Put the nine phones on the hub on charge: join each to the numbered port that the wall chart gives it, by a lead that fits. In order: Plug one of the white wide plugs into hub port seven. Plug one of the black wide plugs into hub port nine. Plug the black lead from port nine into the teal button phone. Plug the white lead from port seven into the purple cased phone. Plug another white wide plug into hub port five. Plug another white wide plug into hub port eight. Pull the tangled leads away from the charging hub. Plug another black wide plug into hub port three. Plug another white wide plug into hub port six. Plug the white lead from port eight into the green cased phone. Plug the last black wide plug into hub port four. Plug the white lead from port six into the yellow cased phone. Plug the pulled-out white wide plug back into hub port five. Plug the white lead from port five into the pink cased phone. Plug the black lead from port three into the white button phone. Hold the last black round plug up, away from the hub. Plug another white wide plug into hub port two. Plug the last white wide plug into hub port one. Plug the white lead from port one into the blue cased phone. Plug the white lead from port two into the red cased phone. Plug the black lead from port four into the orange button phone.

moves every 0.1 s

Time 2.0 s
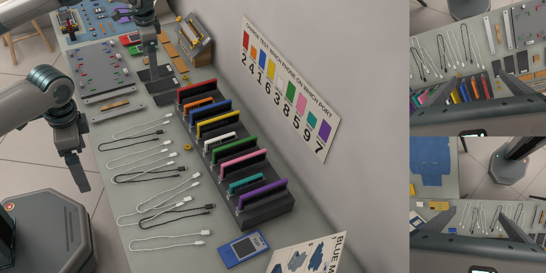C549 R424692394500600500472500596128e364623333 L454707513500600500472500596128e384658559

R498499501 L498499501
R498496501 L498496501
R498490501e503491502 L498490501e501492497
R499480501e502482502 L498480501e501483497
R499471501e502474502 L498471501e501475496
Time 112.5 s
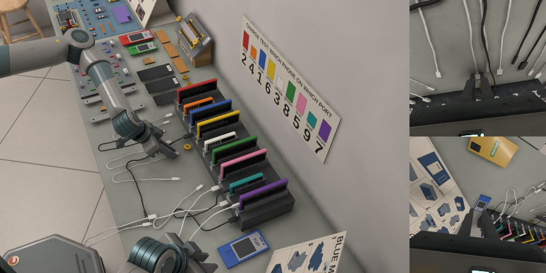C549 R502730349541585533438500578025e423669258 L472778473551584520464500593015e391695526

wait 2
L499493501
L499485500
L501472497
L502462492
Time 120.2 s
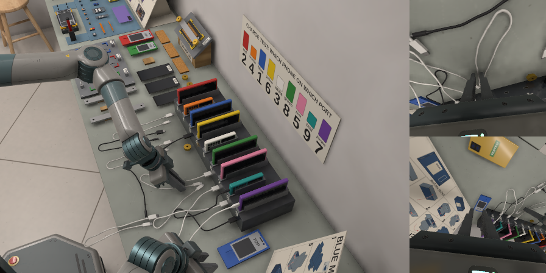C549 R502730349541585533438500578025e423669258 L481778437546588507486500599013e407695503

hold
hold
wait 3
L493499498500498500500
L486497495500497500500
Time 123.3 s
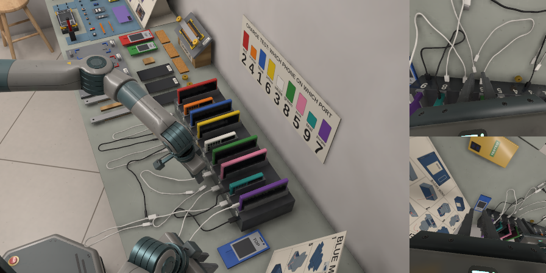C549 R502730349541585533438500578025e423669258 L494764437520597517436499577021e416688480

hold
hold
hold
L500503500505500494500
L502507500510500488500
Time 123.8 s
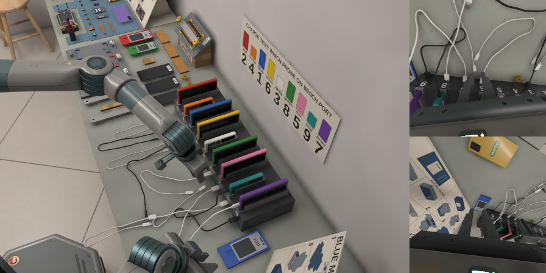C549 R502730349541585533438500578025e423669258 L495764437521596518435500576021e416688480

L503511499514501483500e499510494
L503513499515501481500
L503516498515501481500
L503518498514501482500
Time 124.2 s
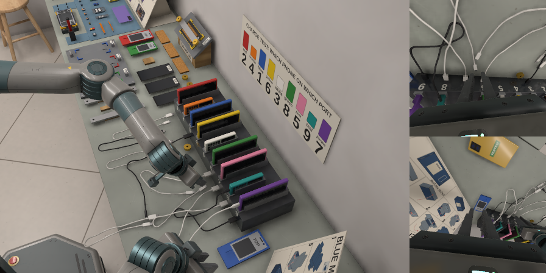C549 R502730349541585533438500578025e423669258 L497769437539586533436500577021e416692478

L503520498512501484500
L503520499510501487500
L501518499507501491500
L500514500
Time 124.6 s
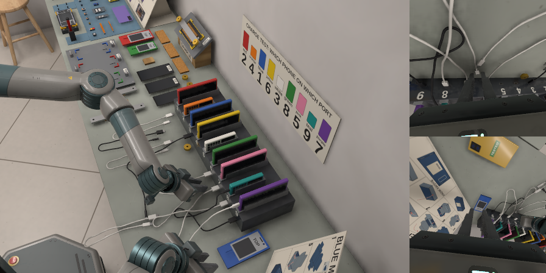C549 R502730349541585533438500578025e423669258 L498776436552574542436501577021e416697473

hold
hold
hold
hold
L498500501500500500479
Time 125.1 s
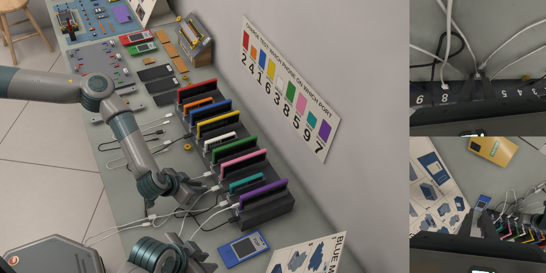C549 R502730349541585533438500578025e423669259 L498778436554572543437501577021e416698472

hold
hold
L499500500
hold
hold
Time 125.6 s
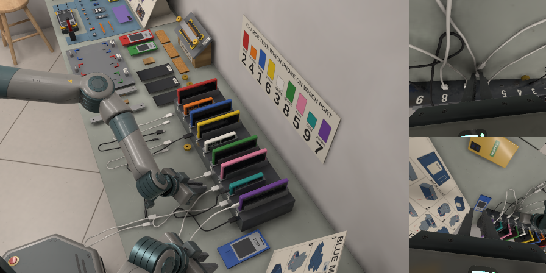C549 R502730349541585533438500578025e423669259 L498778436554572544437500577011e416698472

L498493500
L497485499
L495473500
L493464500499500500500
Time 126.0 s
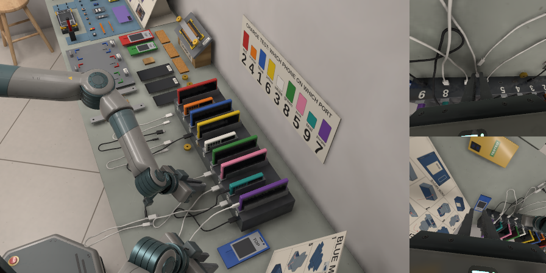C549 R502730349541585533438500578025e423669259 L497773436554572543437501578011e416696473

L492458500498502501500
L491457501495505503500
L492462502491509505500
L493470503487512507500e491482543
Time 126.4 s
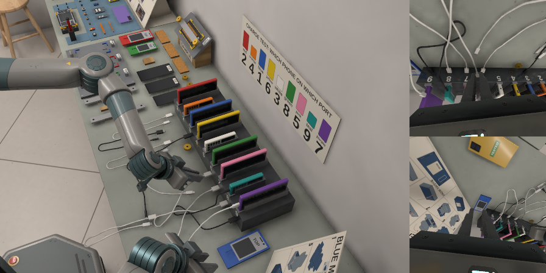C549 R502730349541585533438500578025e423669258 L495760436554577535442504581011e416687481

L493476504484514508500
L494479504482514507500
L493481504480514506500
L493483505477513505500
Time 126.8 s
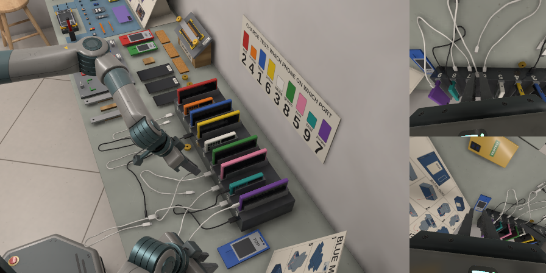C549 R502730349541585533438500578025e423669258 L493753437550586510455517588011e411683497

L492485506474513503500
L492487507471512501500
L492489508468511498500
L493490509465509496500
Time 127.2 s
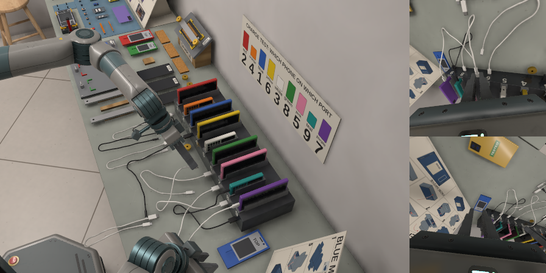C549 R502730349541585533438500578025e423669258 L491749439548584475466544583011e401687515

L494492509463507492500
L495494508462504489500
L496497508463499485500
L498499507465495483500
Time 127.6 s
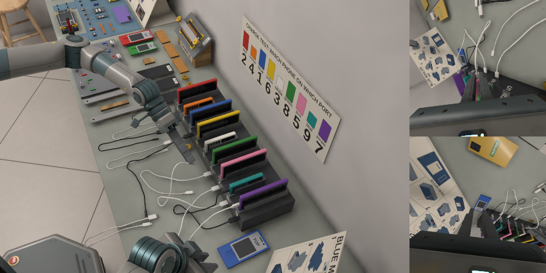C549 R502730349541585533438500578025e423669258 L489748441555560442476578558011e385702529

L500502506468491483500
L502505506472489483500
L503507505476486485500
L504507504479485486500
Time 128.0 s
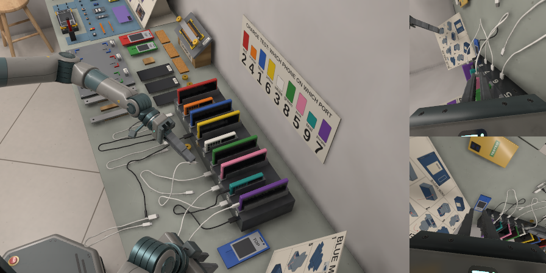C549 R502730349541585533438500578025e423669258 L491749443571530436486595529011e371721531

L504506502481484487500
L504505502483483488500
L506504503485482490500
L508504506487481491500
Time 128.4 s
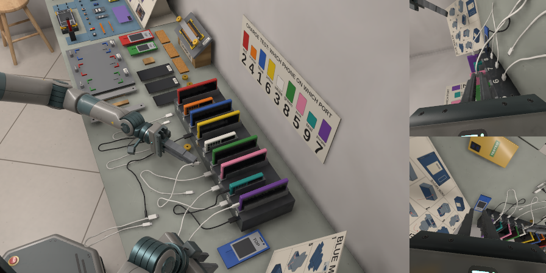C549 R502730349541585533438500578025e423669258 L493751443584508446496600509011e360744519

L511505509490483494500
L513506510493486496500
L514504509
L513502507498495499500
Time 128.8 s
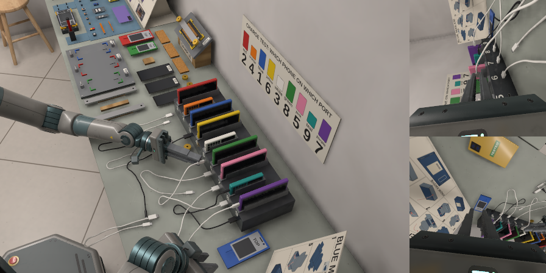C549 R502730349541585533438500578025e423669258 L497752446591501459500600501011e355759501

L509500505499498499500
hold
L500498501
hold
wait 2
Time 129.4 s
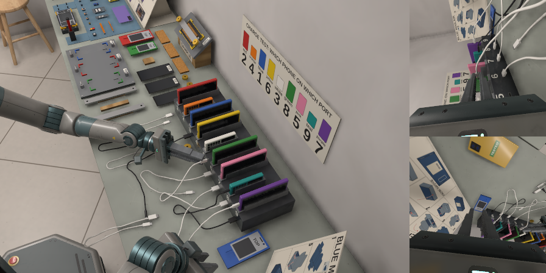C549 R502730349541585533438500578025e423669258 L499752447591500460500600500011e356758501

hold
L499499499
hold
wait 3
L502499502
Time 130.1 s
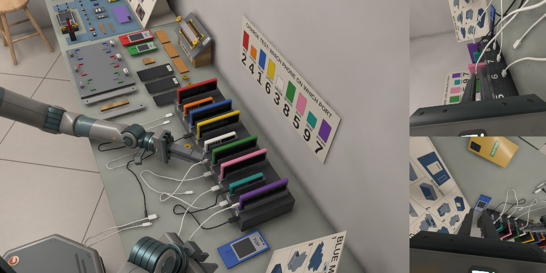C549 R502730349541585533438500578025e423669258 L499753446591500460500600500011e356758500

L504499504
L506498505
L505499504
L504499503
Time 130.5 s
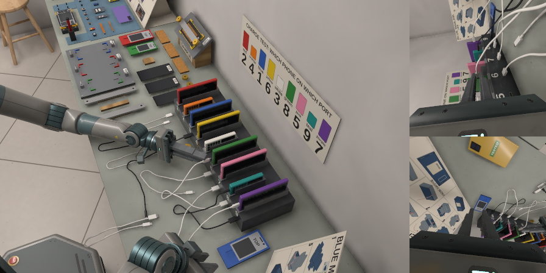C549 R502730349541585533438500578025e423669258 L501753448591500459500600500011e358756502

L504499503
L504498503
L504499503
L505499503
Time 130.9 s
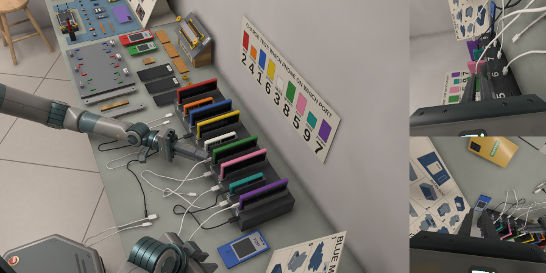C549 R502730349541585533438500578025e423669258 L503752448591500459500600500011e360755503

L506498505
L507498506
L508498507
L508498506500499500500
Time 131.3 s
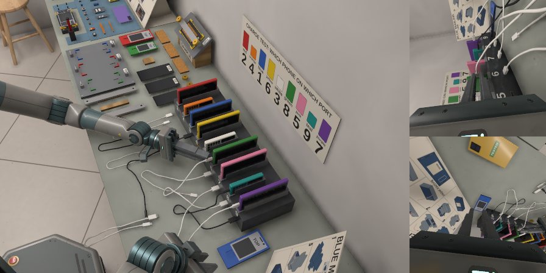C549 R502730348541585533438500578025e423669259 L503752449591500458500600500011e362752506

hold
hold
hold
L501499502
L499499500500498500511
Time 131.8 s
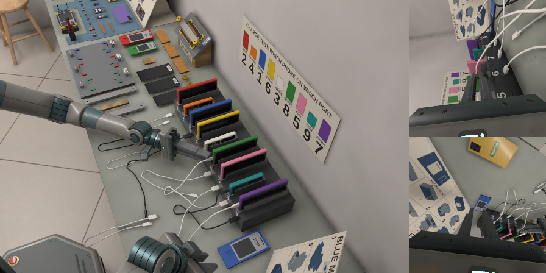C549 R502730349541585533438500578025e423669259 L504752449591500458500600500011e363751507

L498499500
hold
hold
L496498501
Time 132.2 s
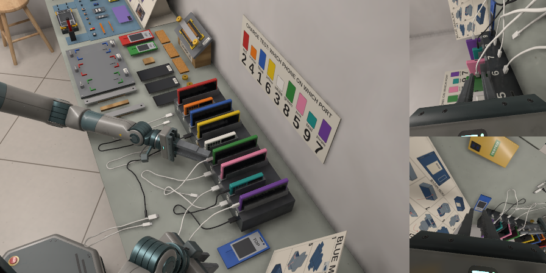C549 R503730349541585533438500578025e423669259 L504752449591500459500600500022e362754504

L489498504501500500500
L481498508502500501500
L471497512506500502500
L466494514510500504500
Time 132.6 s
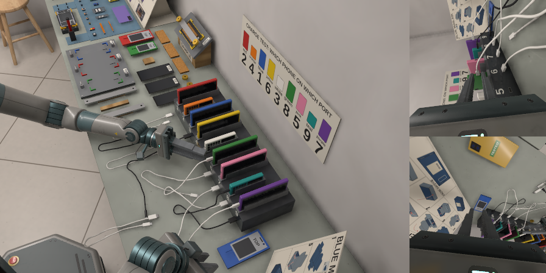C549 R502730349541585533438500578025e423669258 L499752451591503459498600503022e357756504

L468492513516501506500
L474491511519501508491
L480492508521502509500
L483493504521505509500
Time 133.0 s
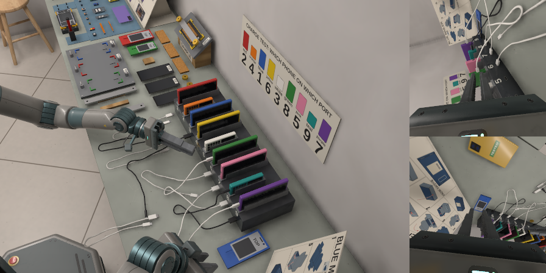C549 R502730349541585533438500578025e423669258 L490750454590518460491597522013e350758507

L483493501522509509500
L482494498522513509500
L480494494523516510500
L478494491525520510500
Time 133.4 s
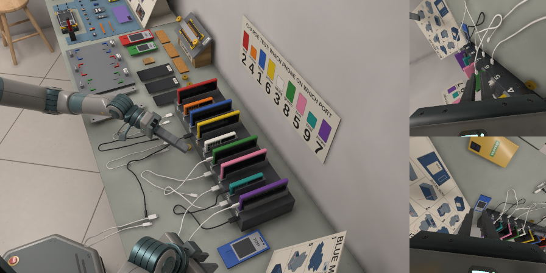C549 R502730349541585533438500578025e423669258 L485748454582537457486587547013e355747518

L476495490526523509500
L475495488527525509500
L474496487528527508500
L474496486528528507500
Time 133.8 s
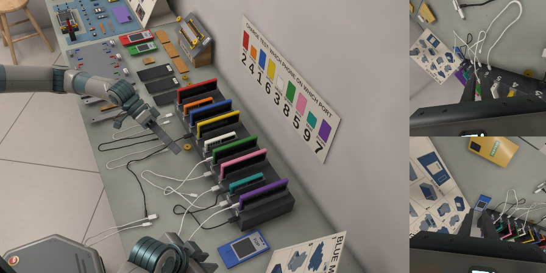C549 R502730349541585533438500578025e423669258 L477747450566558452494567574013e365730528

L474497486527528505500
L475497486526527504500e532463500
L477498486525525502500
L478500487523522501500
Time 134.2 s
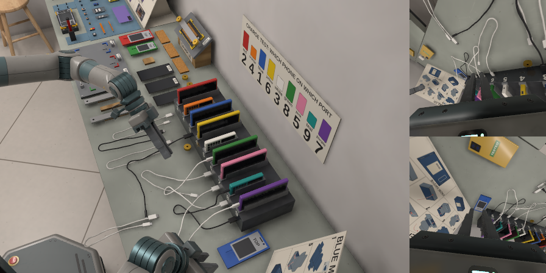C549 R502730349541585533438500578025e423669258 L470746446549575456517542589013e375717530

L480502488521520500500
L481504490520518499500
L483506491519517498500
L483510491518516497500
